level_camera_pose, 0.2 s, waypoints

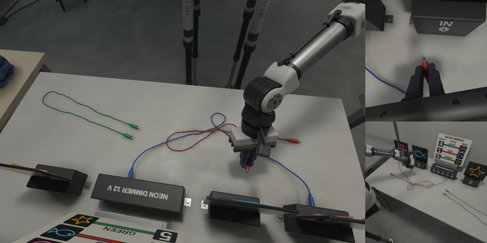R 160 547 142, 0 90 -44, -99 -7 -13, 11. Base. Camera 626, -5 89 46, 100 5 0
R540637285500590456401493487011 B500500500

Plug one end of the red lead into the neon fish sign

R532640281495590456400498508000
